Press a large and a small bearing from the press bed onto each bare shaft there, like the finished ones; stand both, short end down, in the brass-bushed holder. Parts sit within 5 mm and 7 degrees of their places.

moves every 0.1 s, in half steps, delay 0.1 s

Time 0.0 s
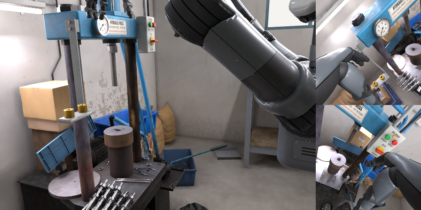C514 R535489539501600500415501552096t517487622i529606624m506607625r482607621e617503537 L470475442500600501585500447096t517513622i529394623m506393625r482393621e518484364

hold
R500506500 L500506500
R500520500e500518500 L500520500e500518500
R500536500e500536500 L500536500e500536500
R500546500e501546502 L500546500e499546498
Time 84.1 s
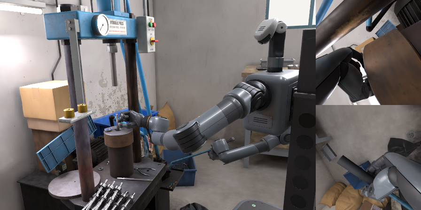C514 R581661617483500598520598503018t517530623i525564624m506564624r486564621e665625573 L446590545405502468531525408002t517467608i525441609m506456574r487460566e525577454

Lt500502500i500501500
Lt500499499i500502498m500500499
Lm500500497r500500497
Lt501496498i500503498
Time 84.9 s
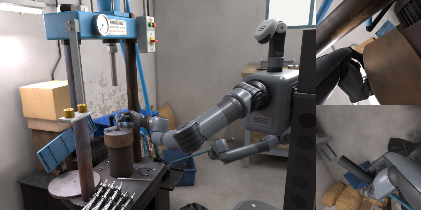C514 R581661617483500598520598503018t517530623i525564624m506564624r486564621e665625573 L446590545405502468531524408001t517467607i525443609m506456570r487460562e525577454

R500502500
R506516501499500506500e507496512
R510532502497500512500e515496516 Lm500500499r500499499
R514552504495500519500
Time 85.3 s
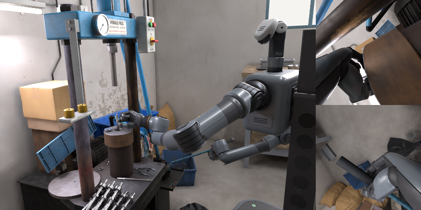C514 R581662617483500598518598503018t517530623i525564624m506564624r486564621e666624574 L446590545405502468531524408001t517467607i525443609m506456568r487459561e525577454

R518568503494500525500
R518574503494500525500t501506499 L500500500
R512568503495500522500
R510548502497500515500t501509499
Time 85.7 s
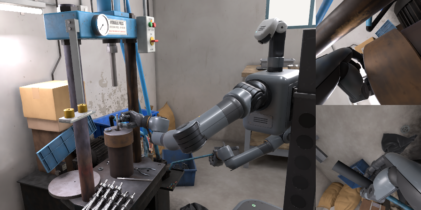C514 R585676618483500599499600500024t516523624i525564624m506564624r486564621e670623577 L446590545405502468531525408001t517467607i525443609m506456567r487458560e525577454

R505526503498498507500t501511499
R504514502t502513499
Rt502515498
Rt503516498
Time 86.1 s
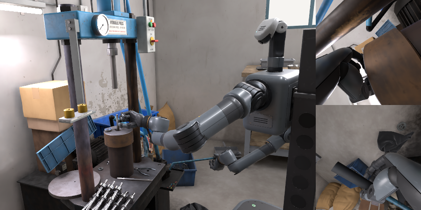C514 R585680618482500598494600499025t515522624i525564624m506564624r486564621e671623577 L446590545405502468531525408001t518467607i525443609m506456567r487458560e525577454

Rt503517497
Rt503518497
Rt503517497
Rt503517497
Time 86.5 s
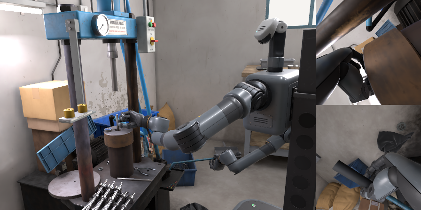C514 R585680618482500598494600499021t516527624i525564624m506564624r486564621e671623577 L446590545405502468531525408001t518467607i525443609m506456567r487458560e525577454

hold
Rt503516496
hold
hold
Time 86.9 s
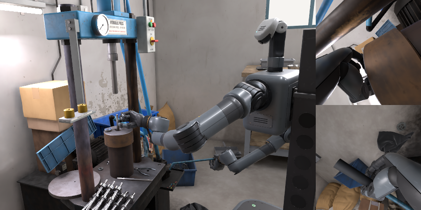C514 R585680618482500598494600499017t517530624i525564624m506564624r486564621e671623577 L446590545405502468531525408001t518467607i525443609m506456567r487458560e525577454

hold
hold
Rt502512496 Lt500497500i500504498
hold
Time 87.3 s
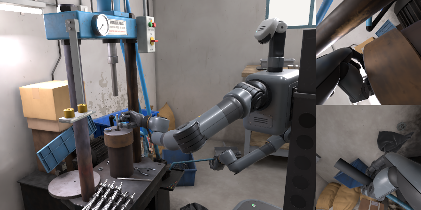C514 R585680618482500598494600498016t517531624i525564624m506564624r486564621e671623577 L446590545405502468531525408001t518467607i525443609m506456567r487458560e525577454

Rt501512497
Rt501511497
hold
hold
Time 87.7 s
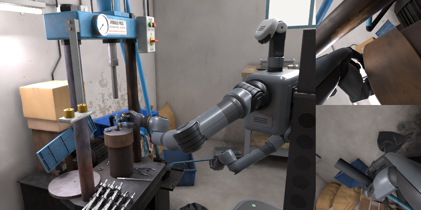C514 R585680618482500598494600498016t517531623i525564624m506564624r486564621e671623577 L446590545405502468531525408000t517467608i525443609m506456567r487458560e525577454

Rt502511498
hold
Rt501510498
hold
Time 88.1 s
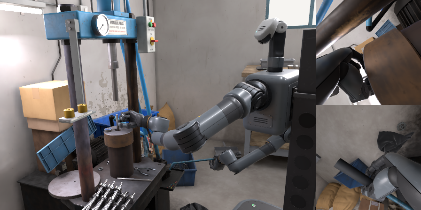C514 R585680618482500598494600498017t517530624i525564624m506564624r486564621e671623577 L446590545405502468531525408000t517467608i525443609m506456567r487458560e525577454

hold
hold
hold
Rt502510498
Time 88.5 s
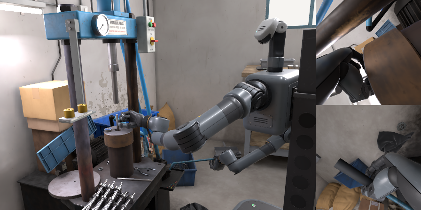C514 R585680618482500598494600498017t517530624i525564624m506564624r486564621e671623577 L446590545405502468531525408000t517467608i525443609m506456567r487458560e525577454

hold
hold
hold
hold
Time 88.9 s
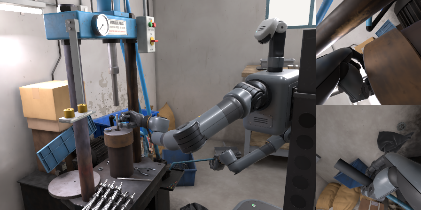C514 R585680618482500598494600498018t517530624i525564624m506564624r486564621e671623577 L446590545405502468531525408000t517467608i525443609m506456567r487458560e525577454

hold
hold
hold
hold
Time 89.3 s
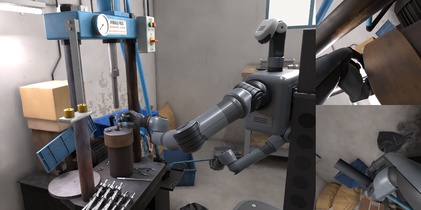C514 R585680618482500598494600498018t517530624i525564624m506564624r486564621e671623577 L446590545405502468531525408000t517467608i525443609m506456567r487458560e525577454

hold
hold
hold
hold
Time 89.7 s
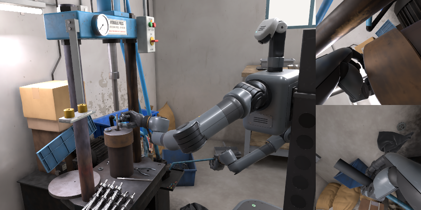C514 R585680618482500598494600498018t517530624i525564624m506564624r486564621e671623577 L446590545405502468531525408000t517467608i525443609m506456567r487458560e525577454

hold
hold
hold
hold
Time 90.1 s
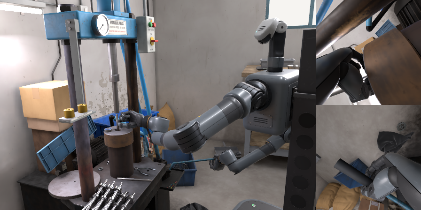C514 R585680618482500598494600498018t517530624i525564624m506564624r486564621e671623577 L446590545405502468531525408000t517467608i525443609m506456567r487458560e525577454

hold
Rt502511497
hold
hold
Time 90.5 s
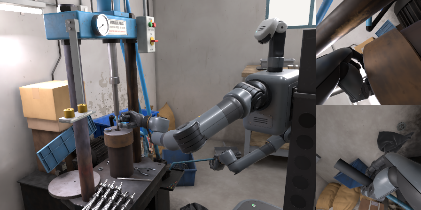C514 R585680618482500598494600498018t517530624i525564624m506564624r486564621e671623577 L446590545405502468531525408000t517467608i525444609m506456567r487458560e525577454

Lt500499499i500501499
Lt501498499i500502500m500500501
Lr500500501
Li500502499
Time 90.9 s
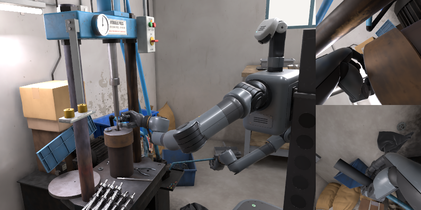C514 R585680618482500598494600498018t517530623i525564624m506564624r486564621e671623577 L446590545405502468531525408000t517466608i525445608m506456567r487458560e525577454

hold
Rt501510498 Lt500497499
hold
hold
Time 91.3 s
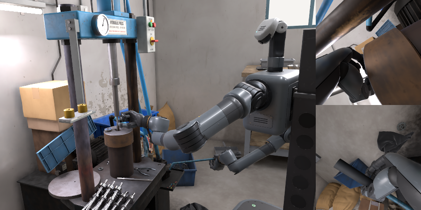C514 R585680618482500598494600498018t517529623i525564624m506564624r486564621e671623577 L446590545405502468531525408000t517467608i525445609m506456568r487458561e525577454

Lt501499500i500501500
Lt501500500i500500501
Lt500501500i500499500
Lt500502500i500498500
Rt502511497 Lt500503500i500497500
Lt500503500i500496500
Lt500503500
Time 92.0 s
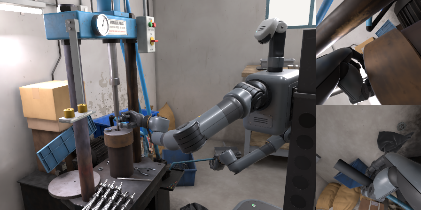C514 R585680618482501598494600498018t517529623i525564624m506564624r486564621e671623577 L446590545405502468531525408004t517470608i525443609m506456568r487458561e525577454

Rt502512498 Lt500501500i500496500m500500502r500500501
Lt500499500m500500504r500501503
Lm500500505r500501504
L498502501m500500504r500501504
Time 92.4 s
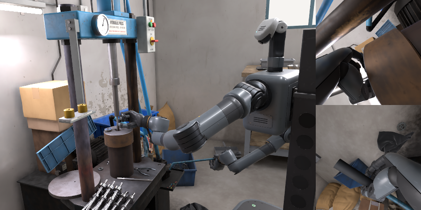C514 R585680618482500598494600498018t516529624i525564624m506564624r486564621e671623577 L446590545405502468531525408006t517470608i525439609m506456571r487459563e525577454

L497502500t500499500m500500503
L497500500t500494500i499505500r500500502
L497500500t500495500
Lt501500500i499505500
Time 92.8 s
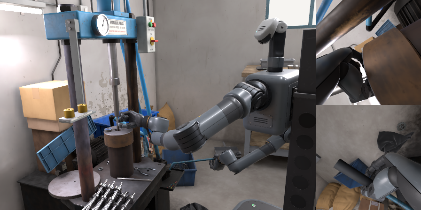C514 R585680618482500598494600498018t517529624i525564624m506564624r486564621e671623577 L446590545405502468531525408002t517468608i525441609m506456574r487460566e525577454

Li500505500
Li499505500
Rt503513497 Li500505500
Lt500496498i500502498
Lt501492497i500504496m500500497r500500497
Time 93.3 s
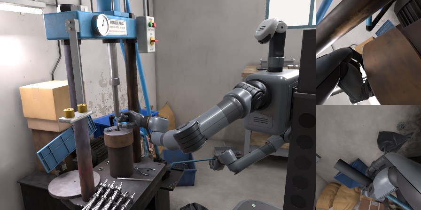C514 R585680618482501598494600498018t517529624i525564624m506564624r486564621e671623577 L446590545405502469531525408001t517469608i524447610m506456575r487459567e525577454

Lt501490496i500506495
Rt502513497 Lm500500497r500500497
Lt501491497i499508496m500500497r500500497
Lm500500497r500500497
